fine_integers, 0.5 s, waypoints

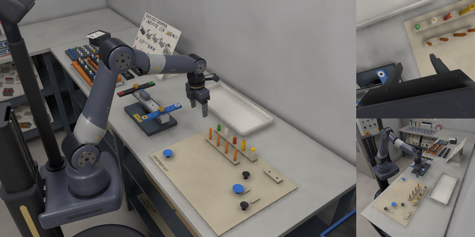R 563 141 156, 9 3 -100, 26 -97 -1, 75. Camera 144 -961 972, 23 77 -59, 95 -30 -3
56302,14114,15599,-30925,-4042,-1520,7499

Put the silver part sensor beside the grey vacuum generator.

67167,-1447,12790,-31100,-4091,-427,7499
